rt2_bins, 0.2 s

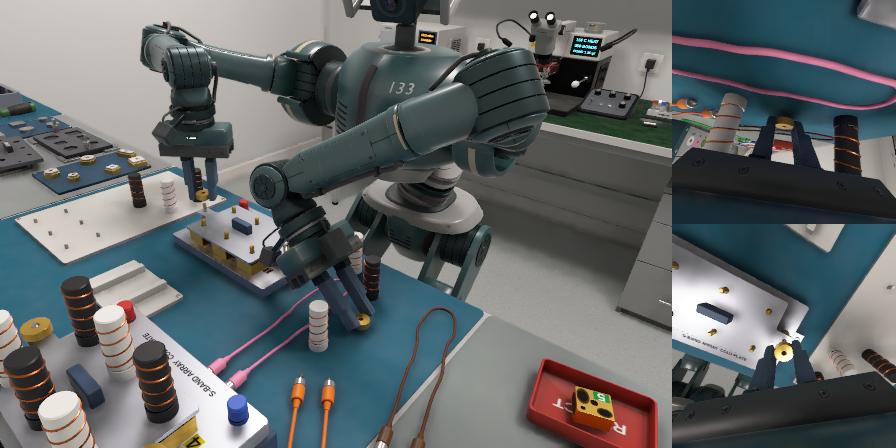R 416 -137 80, 0 -1 -100, 64 -77 0, 23. L 430 221 21, 0 71 -70, -100 0 -1, 23. Base. Camera 823 506 430, -67 -56 -49, -65 76 3

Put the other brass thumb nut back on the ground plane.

0 128 128 128 128 128 128 254 128 128 125 129 128 128 253 128 128 128
